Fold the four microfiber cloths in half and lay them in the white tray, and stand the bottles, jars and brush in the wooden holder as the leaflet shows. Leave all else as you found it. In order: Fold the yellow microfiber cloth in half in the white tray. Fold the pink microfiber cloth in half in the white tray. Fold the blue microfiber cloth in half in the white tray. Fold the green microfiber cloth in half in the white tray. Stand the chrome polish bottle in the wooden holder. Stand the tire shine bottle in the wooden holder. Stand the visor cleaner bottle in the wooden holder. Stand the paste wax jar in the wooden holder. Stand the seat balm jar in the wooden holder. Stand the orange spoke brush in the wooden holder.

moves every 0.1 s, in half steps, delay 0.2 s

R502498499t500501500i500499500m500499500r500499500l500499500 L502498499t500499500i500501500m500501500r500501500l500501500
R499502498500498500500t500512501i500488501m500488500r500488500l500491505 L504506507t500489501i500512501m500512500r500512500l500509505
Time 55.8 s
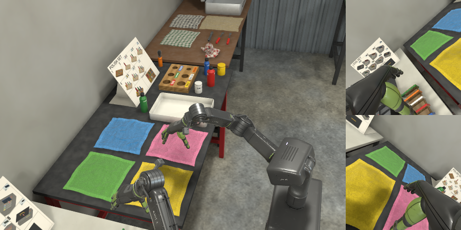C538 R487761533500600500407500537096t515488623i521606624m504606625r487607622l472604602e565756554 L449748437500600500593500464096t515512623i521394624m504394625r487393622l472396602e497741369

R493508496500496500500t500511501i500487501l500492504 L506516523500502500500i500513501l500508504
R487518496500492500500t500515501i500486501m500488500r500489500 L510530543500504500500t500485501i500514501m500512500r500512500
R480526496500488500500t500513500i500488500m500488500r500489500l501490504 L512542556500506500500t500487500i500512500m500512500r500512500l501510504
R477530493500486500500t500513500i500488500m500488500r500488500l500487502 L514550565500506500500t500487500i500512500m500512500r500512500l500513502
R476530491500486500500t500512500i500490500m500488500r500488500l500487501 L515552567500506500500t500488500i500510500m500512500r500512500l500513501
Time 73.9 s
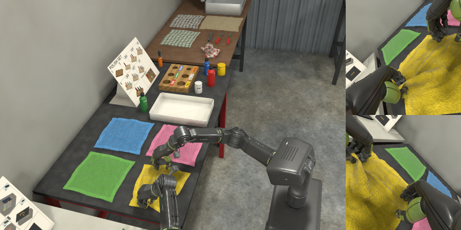C538 R469794528500600500400500508049t515514625i521580626m504577626r487579623l471580612e560773551 L457798480499600501588501453001t517455621i522438625m504439625r487444622l472442609e490764392

R502510501l501507498
R502508499l500506498
R501504498l500503499
R501500498
hold
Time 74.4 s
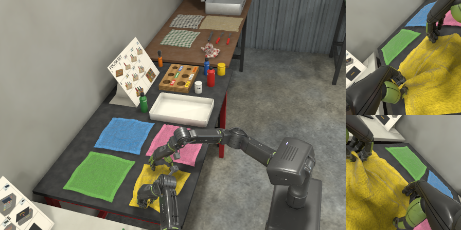C538 R469797528500600500400500508068t515505624i521589625m504588625r487589622l473589609e561774551 L457798480499600500588501453001t517455621i522438625m504439625r487444622l472442609e490764392

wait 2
R502500499
R502504499
R502506501
R500504500
R501504498
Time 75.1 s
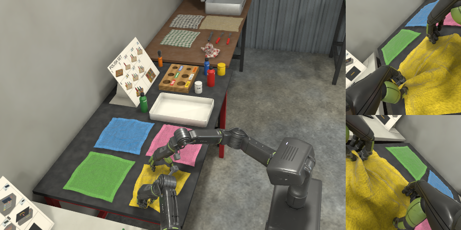C538 R469798528500600500400500508068t515505624i521589625m504588625r487589622l473589609e561774551 L457798480499600500588501453001t517455621i522438625m504439625r487444622l472442609e490764392

hold
R502506499
Rt500501501m500501500
hold
Rt500503500r500496500l500498500
Rt501509500i500496500m500498500r500494500l500496500
Rt501519499i500491500m500495500l500496500
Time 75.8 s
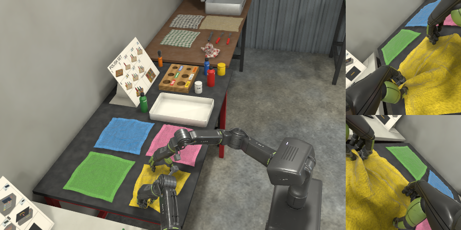C538 R469798528500600500400500508068t515505625i521588625m504588625r487589622l473589609e561774551 L457798480499600501588501453001t517455621i522438625m504439625r487444622l472442609e490764392

Rt502528497i500486500m500492500l499500499
Rt502529495i500486499m500491499r500498500l499501498
Rt502522496i500488499m500490499r500494500l499498498 Lr500501500
Rt500508498m500491499r500492500l500490499
Rt499496501i500495499m500495500r500495500l499497499
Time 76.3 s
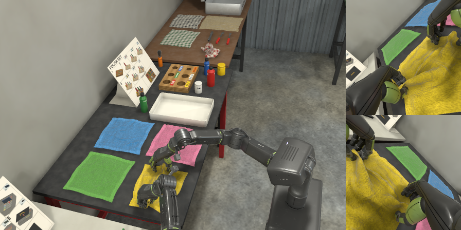C538 R469798528499600500400499508034t516531622i521578625m504582625r487583622l473582611e561775551 L457798480499600501588501453001t517455621i522438625m504439625r487444622l472442609e490764392

Rt499484503i500501500m500501501r500502500l500503500
Rt499478503i500505500m500505501r500506500l500508499
Rt499481503i500506501m500505501l500506500
Rt499484502i500507501m500506501l500504500
Rt499486501
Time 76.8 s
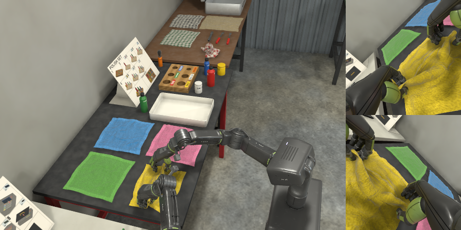C538 R469798528499600500400499508041t516522623i521578625m504578625r487581622l473582609e561775551 L457798480499600501588501453001t517455621i522438626m504439625r487445622l472442609e490764392

Rt499487500i500505500m500505501
Rt499487500
Ri501503500
Rt500496500m500502500r500497500l500496500
Rt501511500i500495500m500498500r500495500l500494500
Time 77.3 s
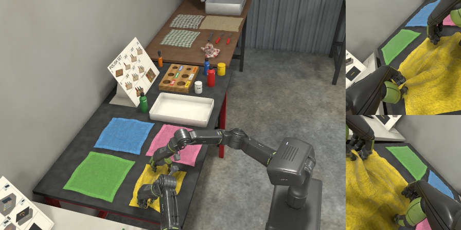C538 R469798528499600500400499508057t515510624i521583626m504582625r487582622l472585609e561774551 L457798480499600501588501453001t517455621i522438625m504439625r487445622l472442609e490764392

Rt502525497i500488499m500494499
Rt503538491i499482497m500490498
Rt503538490i499482497m500489498r500498500l500499500
R500506500t502523493i500486498m500489499r500493500l500493500
Rt500501501i500493499r500491500l500491500
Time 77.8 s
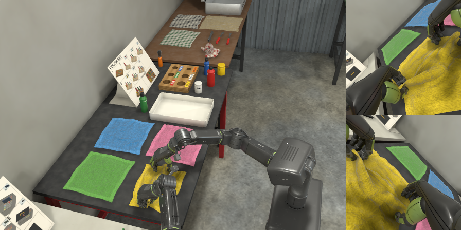C538 R469798528500600500400500508024t516535621i521572624m504576624r487578622l472579609e561775551 L457798480499600501588501453001t517455621i522438625m504439625r487445622l472442609e490764392

R504504499t498490505i500497500r500490500l500490500
R504506499t498489506m500496501r500492500l500492500
Rt499490504i500500501
Rt499492502i500501501
R504508499r500498500l500498500
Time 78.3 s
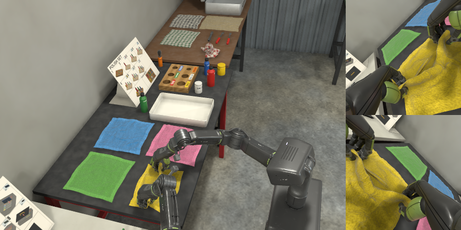C538 R468798528499600500400499507014t516538622i521565624m504569624r487566622l472567610e561775551 L457798480499600501588501453001t517455621i522438625m504439625r487445622l472442609e490764392

Rt500495501r500498500
Rt500494502i500503501m500499501r500502500l500502500
Rt500489502i500507501m500504500r500508500l500509500
Rt499486502i500510501m500506500r500512500l500511500
R504508499t499485501i500510500m500507500r500510500l500510500
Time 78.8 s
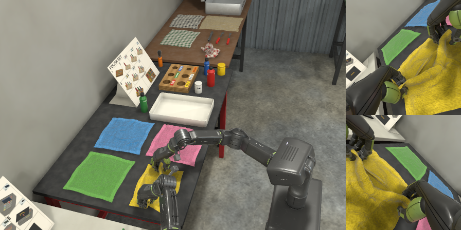C538 R468798528499600500400499507020t516532623i521566625m504569625r487566622l472568610e561775551 L457798480499600501588501453001t517455621i522438626m504439625r487445622l472442609e490764392

Rt499484501i501510501m500507501
Rt500484501i501509501m500506501
R504506499t500484501
Rt500488501i501505501m500503501r500499500l501499500
Rt500496501i500503500r500495500l501497500
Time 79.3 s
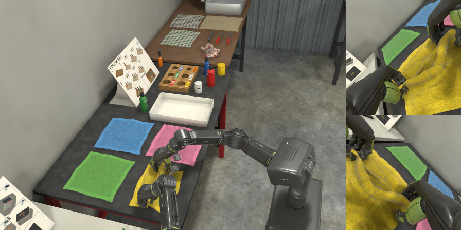C538 R469798528499600500400499508040t515520624i521574625m504575625r487576622l472577610e561775551 L457798480499600501588501453001t517455621i522438626m504439625r487445622l472442609e490764392

Rt500509500i500496500m500499500l500495500
Rt501519497i500491498m500496499
Rt502527494i499487498m500494499
Rt502524494r500499500
R500504500t501514496m500494499r500497500l500497500
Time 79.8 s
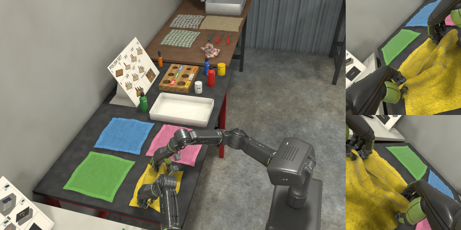C538 R469798528500600500400500508027t515528623i521568624m504573624r487571622l472573610e561774551 L457798480499600501588501453001t517455621i522438626m504439625r487445622l472442609e490764392

Rt500500501i500497500m500495500r500495500l500495500
R504506499t499495503i500499500
Rt499493503r500496500l501496500
Rt499494503i500500501r500497500l501497500
Rt500494502i500501501m500498501
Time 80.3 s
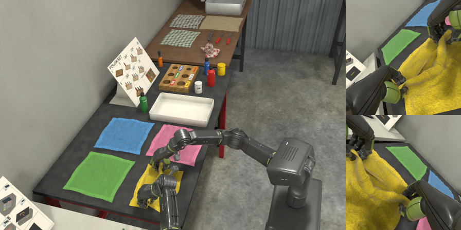C538 R468798528499600500400499507014t516538621i520564624m504570624r487566622l472568610e561775551 L457798480499600501588501453001t517455621i522438625m504439625r487445622l472442609e490764392

Rr500498500l500498500
R504508499t500496501m500497500r500498500l500498500
Rt500498501i501500500
R504508499t500504499i500497499m500495499
Rt501509497i500494499m500494499
hold
Rt501510497i500494499m500493499r500499500
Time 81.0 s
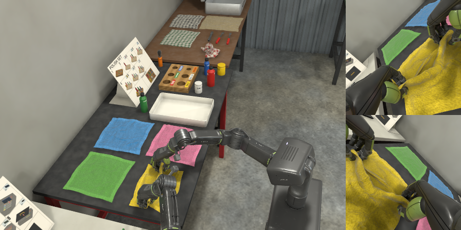C538 R468798528499600500400499507013t516537622i521562624m504569625r487562622l473564610e561775551 L457798480499600501588501453001t517455621i522438625m504439625r487445622l472442609e490764392

Rt501514495i500491497m500490498l500499500
Rt502516493i500489496m500489497r500498500l500498500
Rt502518491i499486495m500489497 Li498521492
Rt502519491i499485495m500491498r500497500l500497500
Rt502519490i499484494 Ll500501500
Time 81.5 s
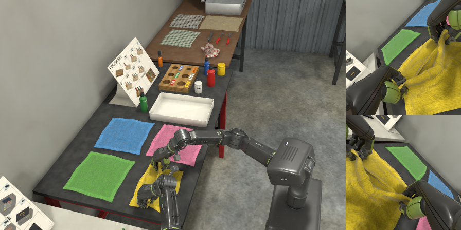C538 R468798528499600500400499508001t517545620i521561624m504561623r487560622l473562610e561775551 L457798480499600501588501453001t517455621i522438626m504439625r487445622l472442609e490764392

Rt502520490i500483494m501493498r500498500l500497500 Lt502475487
Rt502521489i500482494r500498500
Rm501492497l500498500
Rt502521489r500498500
Rt502522488i499481493l500498500 Lm500509497
Rm500492497r500498500 Lm500509496
Rm500491497
Li498522492
Rt502523488i499481493
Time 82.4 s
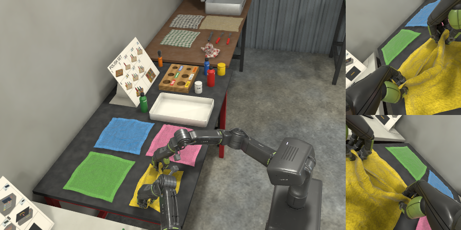C538 R469798528499600500400499508000t517545621i521560625m504559625r487555622l472557610e561775551 L457798480499600501588501453001t517455622i523438626m504439625r487445622l472443609e490764392

R504508499i499480493
Rr500499500l500499500 Lt502474486r500501500
Rt502524487i499480492m501491496 Ll500501500
R504508499i499479492
Rt503525487m501491496r500499500l500499500
R503504503 L506504500
R505500504 L504500499
R505492506m500491496 L504492499i496522491
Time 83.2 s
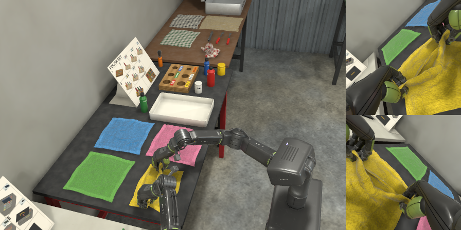C538 R469798527499600500400499507000t516545621i518560626m504559625r487554622l472556610e561774551 L457798480499600501588501453001t518456622i524439626m504440625r487446622l472444609e490764392

R505484506 L503484497
R505478506 L502478494
R505478504m501491496r500499500l500499500 L500478492m501508497
R503482503 L500482494
R501486502 L498488493
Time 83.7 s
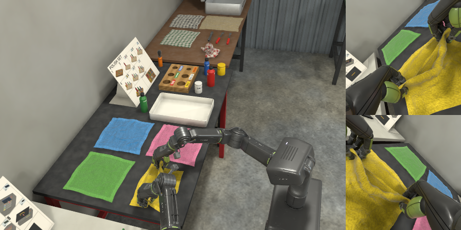C538 R469795529500600500400500508000t516545622i518560626m503558625r487553622l472555610e561772551 L458795480500600500588500452001t517455622i521438626m504440624r487446622l472444609e490762392

L499492496
Lm500508496
hold
hold
R502494501 L501496496
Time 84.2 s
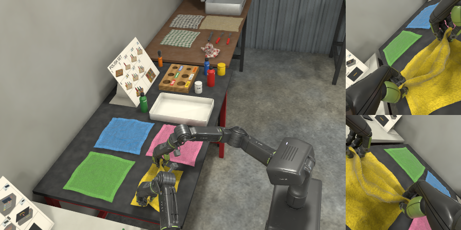C538 R469793529500600500400500507000t516545622i518560626m504558625r487552622l472554610e561772551 L457793479500600500588500452001t517456622i521438626m504441625r487446622l472444609e490762392

R502484501e498488499 L501486496e500486500
R502470501e498474499 L501470496e500470500
R502456499e498462499 L499456496e500462500
R502452499e497458497 L499452496e499460502
R502452501e499458498 L501454496e499458502
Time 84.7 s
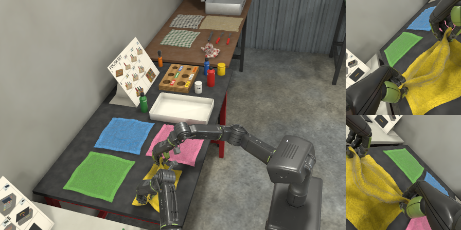C538 R469787529500600500400500507000t516545622i518560626m504558625r487552622l472554610e560767551 L457787479500600500588500452001t517456622i521438626m503441625r487446622l472444609e491756392

R502454501e498456499 L501456498e500458500
R502456501e498456499 L499456498e500458500
R502454501e498456499 L499454496e500456500
R502456501e498458499 L501456496e500460500
R502462501e498462499 L501462496e500464500
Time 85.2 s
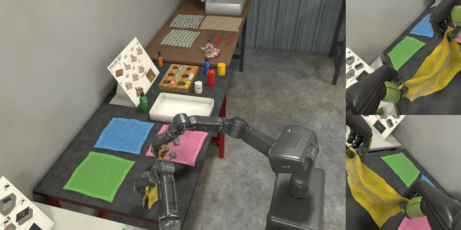C538 R469775529500600500400500507000t516545622i518560626m504558625r487552622l472554610e560754551 L457775479500600500588500452001t517456622i521438626m503441625r487446622l472444609e491744392

R502462501e498464499 L501464496e499466502
R502462501e499464498 L501464496e500464500
R500464500e498464499 L501464496e498462499
R500472500e500468500 L499472496e499468498
R502486501 L499486496
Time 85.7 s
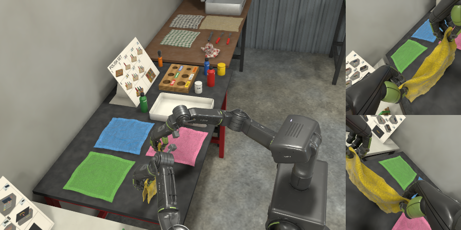C538 R469765529500600500400500507000t516545622i518560626m504558625r487552622l472554610e560744551 L458765479500600500588500452001t517456622i521438626m503441625r487446622l472444609e491734392

hold
hold
hold
hold
hold
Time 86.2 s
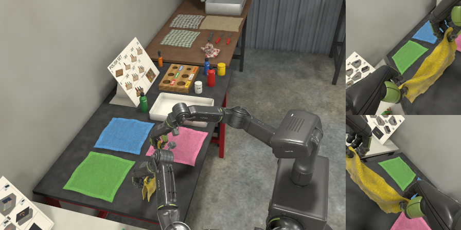C538 R469763529500600500400500507000t516545622i518560626m504558625r487552622l472554610e561742551 L457763479500600500588500452001t517456622i521438626m503441625r487446622l472444609e490732392

hold
hold
hold
L501498496
hold
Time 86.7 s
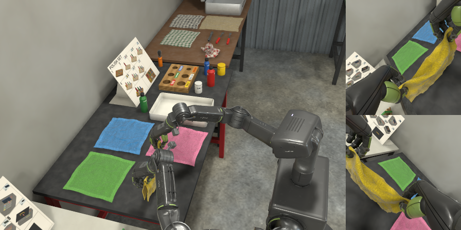C538 R469763529500600500400500507000t516545622i518560626m504558625r487552622l472554610e561742551 L457763479500600500588500452001t517456622i521438626m503441625r487446622l472444609e490732392

hold
hold
hold
hold
hold
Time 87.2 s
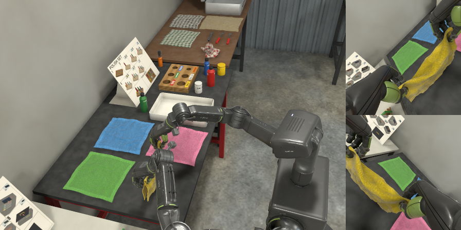C538 R469763529500600500400500507000t516545622i518560626m504558625r487552622l472554610e561742551 L457763479500600500588500452001t517456622i521438626m503441625r487446622l472444609e490732392

hold
hold
hold
hold
hold
